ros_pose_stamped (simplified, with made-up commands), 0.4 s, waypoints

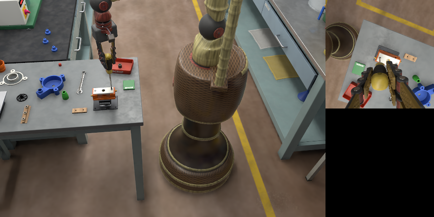R 476 269 1122, 0 1 -100, 81 59 1, 31. Base. Camera 140 1290 1974, 6 -67 -74, -99 -11 2
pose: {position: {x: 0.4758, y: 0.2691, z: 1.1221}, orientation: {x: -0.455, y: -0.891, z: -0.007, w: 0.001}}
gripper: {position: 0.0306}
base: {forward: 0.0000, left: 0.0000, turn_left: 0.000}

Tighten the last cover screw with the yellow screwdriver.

pose: {position: {x: 0.4805, y: 0.2691, z: 1.1173}, orientation: {x: -0.807, y: -0.590, z: -0.013, w: 0.005}}
gripper: {position: 0.0000}
